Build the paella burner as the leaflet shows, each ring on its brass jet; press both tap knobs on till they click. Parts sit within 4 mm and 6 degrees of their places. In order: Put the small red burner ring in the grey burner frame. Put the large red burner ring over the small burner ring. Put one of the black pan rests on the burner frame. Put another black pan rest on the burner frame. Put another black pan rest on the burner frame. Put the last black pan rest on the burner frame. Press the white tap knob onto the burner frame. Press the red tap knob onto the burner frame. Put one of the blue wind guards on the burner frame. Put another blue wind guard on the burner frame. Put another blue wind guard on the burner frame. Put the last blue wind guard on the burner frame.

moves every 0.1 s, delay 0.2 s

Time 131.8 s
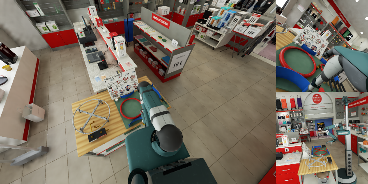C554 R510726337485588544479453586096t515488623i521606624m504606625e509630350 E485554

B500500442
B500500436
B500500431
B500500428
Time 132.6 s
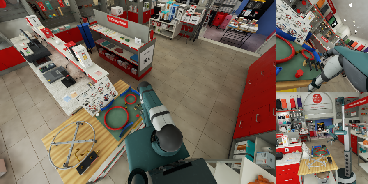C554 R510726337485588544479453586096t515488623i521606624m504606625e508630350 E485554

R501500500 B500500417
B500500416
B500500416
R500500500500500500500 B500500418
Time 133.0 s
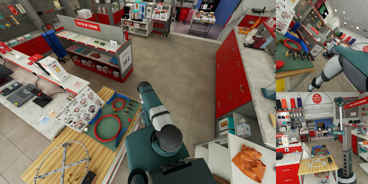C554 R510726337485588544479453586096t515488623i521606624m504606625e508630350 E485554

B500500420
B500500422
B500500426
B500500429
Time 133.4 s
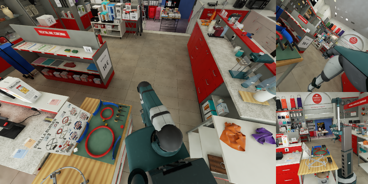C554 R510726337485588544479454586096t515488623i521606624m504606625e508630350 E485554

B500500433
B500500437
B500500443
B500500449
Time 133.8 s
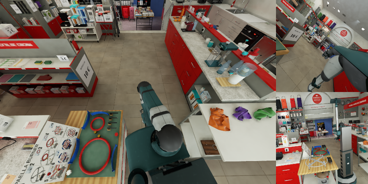C554 R510726337485588544479453586096t515488623i521606624m504606625e511630351 E485554

B500500455
B500500461
B500500467
B500500475
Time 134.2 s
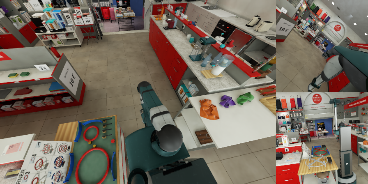C554 R510726337485588544479453586096t515488623i521606624m504606625e509630351 E485554

B500500482
B500500489
R499499499
hold
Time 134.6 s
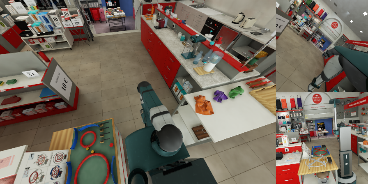C554 R510726337485588544479453586096t515488623i521606624m504606625e510630351 E485554

R500500500500500500500
hold
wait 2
R500502500
R500507500e500507500
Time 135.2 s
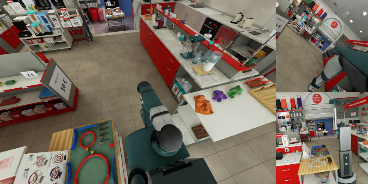C554 R510726337485588544479453586096t515488623i521606624m504606625e510630351 E485554

R500513500e500514500
R500519500e500520500
R500524500e500524500
R500528500e500527499
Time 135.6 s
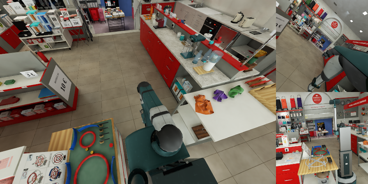C554 R510726337485588544479453586096t515488623i521606624m504606625e510630351 E485554

R500524500e500524499
R500520500e500520500
R500519500e500519500
R500518500e500518500
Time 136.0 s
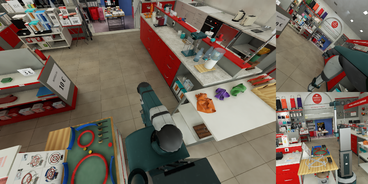C554 R510727337484588544479453586096t515488623i521606624m504606625e510631351 E485554

R500518500e500518500
R500518500e500519500
R500521500e500521500
R500521500e500521500
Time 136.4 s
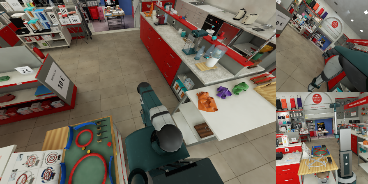C554 R510727337484588544479453586096t515488623i521606624m504606625e510631351 E485554

R500520500e500520500
R500516500e500517501
R500511500e500512501
hold
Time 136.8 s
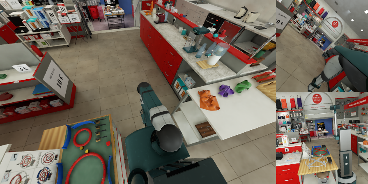C554 R510727337484588544479453586096t515488623i521606624m504606625e510631351 E485554

hold
hold
hold
hold
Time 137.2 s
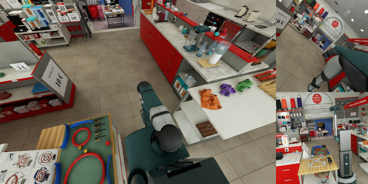C554 R510726337484588544479453586096t515488623i521606624m504606625e510630351 E485554

E502500
E515502
E539505
E569509
E600513
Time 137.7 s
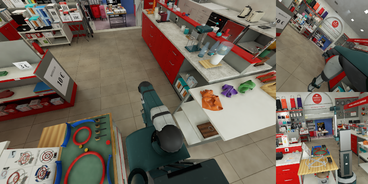C554 R516726336487588545484453587096t515488623i521606624m504606625e517629350 E489554

E625517
E645519
E657521
E661521
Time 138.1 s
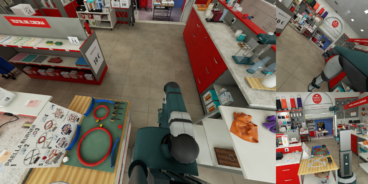C558 R564724317510588546527453584096t515488623i521606624m504606625e572628328 E517558

E657521
E643519
E623516
E596512
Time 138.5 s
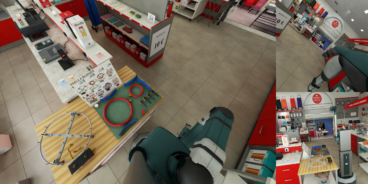C563 R602723265534588532571453553096t515488623i521606624m504606625e614627270 E552563

E565508
hold
hold
hold
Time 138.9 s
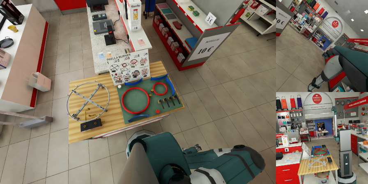C566 R606722221544588515586453520096t515488623i521606624m504606625e620626221 E576566

hold
hold
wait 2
R512496512503498502500t500510501i500490501m500489500
R525492527506496503500t500512501i500488501m500488500
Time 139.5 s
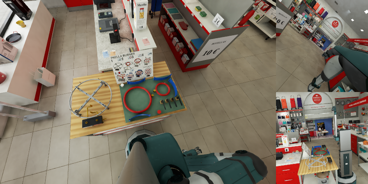C566 R606722219544588514587453518096t515488623i521606624m504606625e619626219 E577566

R533489540508495505500t500514501i500487500m500488500
R535487549509495506500t500512500i500489500m500488500
R534486554510494507500t500512500i500488500m500488500
R530486558509494507500t500511500i500494500m500488500
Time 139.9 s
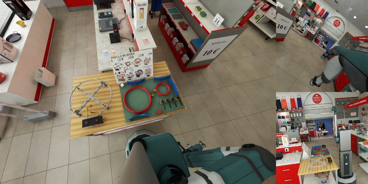C566 R619718236537589527588457519071t515504625i521589625m504591625e617607229 E577566

R526486560509494507500t500509500i500494500m500498500
R521486561508495508500t500502500m500496500
R517487562507495508500t501509499i500492499m500496499
R514487564507495507500t501522496i500484498m500489498
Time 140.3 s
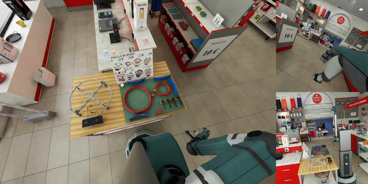C566 R629713259526588540591463521052t515514625i521581625m504582625e611594238 E577566

R510488564507495507500t500499500i500501500m500499500
R506488565506496508500m500503501
R502488564506496508500
R498488565505496508500
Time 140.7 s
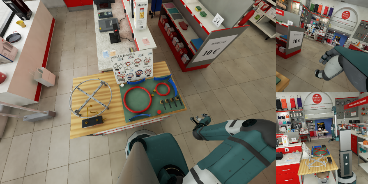C566 R634708287513586550593472524037t516523624i521574625m504576625e601584248 E577566

R495489565505496508500
R492489565505496507500t500499500
R489490563504496507500
R486490562504496508500
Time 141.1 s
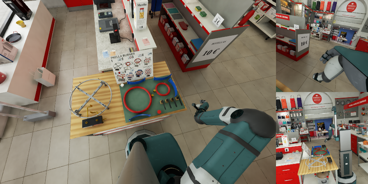C566 R633702316499582557594482528049t515515624i521579625m504579625e592582256 E577566

R482490562503497508500
R480490562503497508500
R478491559503497507500
R477495556503497507500
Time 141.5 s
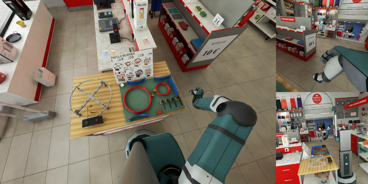C566 R626698344486578560594491532050t515515624i521579625m504579625e584584264 E577566

R479506545502498505500
R484515532501498504500
R492519516
R498518504
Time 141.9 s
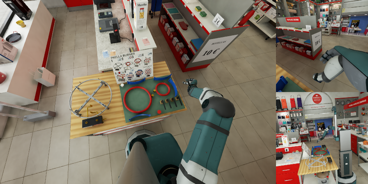C566 R616698366477575562593499536050t515515624i521579625m504580625e577591271 E577566

R500511499
hold
R500501499
hold
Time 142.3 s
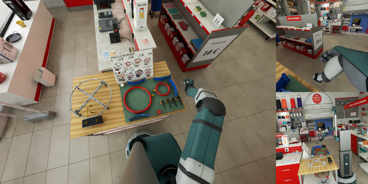C566 R615704369475574562593500537050t515515624i521579625m504580625e576599273 E577566

hold
hold
hold
R501499499
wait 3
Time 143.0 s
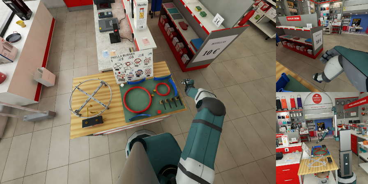C566 R615704369476574562593500536050t515515624i521579625m504580625e576599273 E577566

B497500500
B489500500
B477500500
B464500501
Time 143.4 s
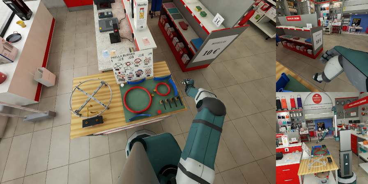C566 R615704369476574562593500536050t515515624i521579625m504580625e576599273 E577566

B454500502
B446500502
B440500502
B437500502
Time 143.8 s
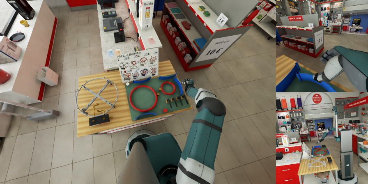C566 R615704369476574562593500537050t515515624i521579625m504580625e576599273 E577566

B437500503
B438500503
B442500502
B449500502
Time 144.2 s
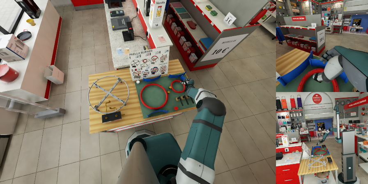C566 R615704369476574562593500536050t515515624i521579625m504580625e580599274 E577566

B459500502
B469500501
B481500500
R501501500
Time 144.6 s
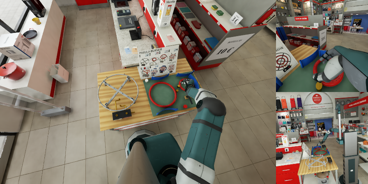C566 R615703369476574562593500536050t515515624i521579625m504579625e579599273 E577566

hold
hold
hold
hold
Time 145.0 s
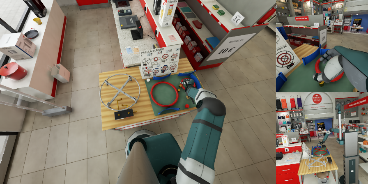C566 R615704368476574562593500536050t515515624i521579625m504580625e576599273 E577566

hold
hold
R502512496
R503523493500501500500
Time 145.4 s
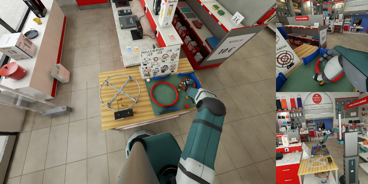C566 R615704369476574562593500536050t515515624i521579625m504580625e576599273 E577566

R503527494
R503525497
R501522498
R500518499
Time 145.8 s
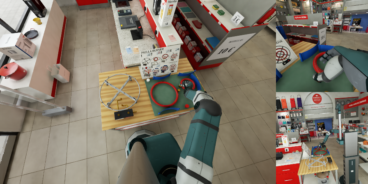C566 R616713367476575562593500536050t515515624i521579625m504580625e577605273 E577566

R501517499
R501516499
R501511499
R500506499
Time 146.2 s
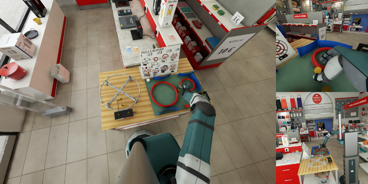C566 R616721366476575562593500536050t515515624i521579625m504580625e578614273 E577566

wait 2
R500501500
hold
Rt500505500i500495500m499495500
hold
Rt500505500i500495500m500495500
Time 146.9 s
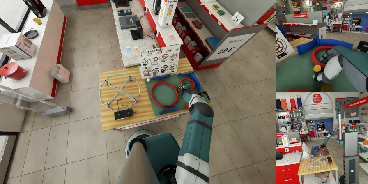C566 R616724366477574562593500536049t515515624i521579625m505579625e578617273 E577566

Rt500499500i500495500m500495500
Ri500495500m500495500
Ri500501500m500498500
Rt500505500i500499500
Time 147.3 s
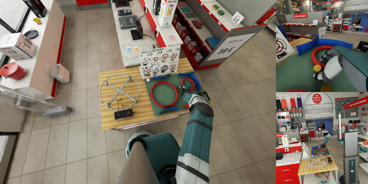C566 R616724366477574563593500536041t515517625i521573625m504574625e578617273 E577566

Rt500509499i500497499
hold
Ri500495499m500497499
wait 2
R498500500499500500500
R497499500498499500500
R498499499497498499500
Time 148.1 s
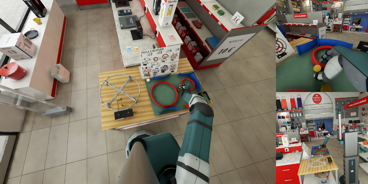C566 R616724366477574562593500535039t515519624i521572625m505574625e578617273 E577566

R500499499496497499500t501504500i500497500
R501499498494497498500
R501499498493496498500
R501499497493495497500t500505499
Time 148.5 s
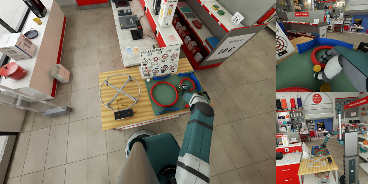C566 R616724366476577559593500538039t515518624i521572625m505574625e578616273 E577566

R502500497492494496500
R502500496492493496500
R502500496491493496500m499499500
R503500496491492495500t500505499
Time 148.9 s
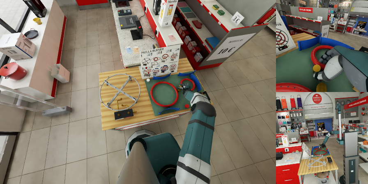C566 R616724364476584548590500545039t516518625i522572625m505573625e578614273 E577566

R503500495491491494500t500506499i499496499m500499500
R503500495491490494500t500503500i499497500
R503500495490489493500m500499500
R504500494491488493500t499501500i500498500m500499500
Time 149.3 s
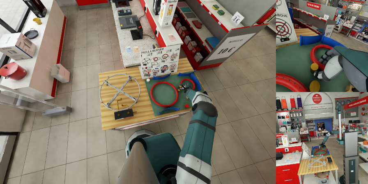C566 R618724362478592533583500555033t516523624i521571625m504572625e578613273 E577566

R503500495493490494500t500503500i500496499m500498500
R502500497i500496499m500498500
R500500499t500504500i500495499m500498500
R500500500500500500500m500498500
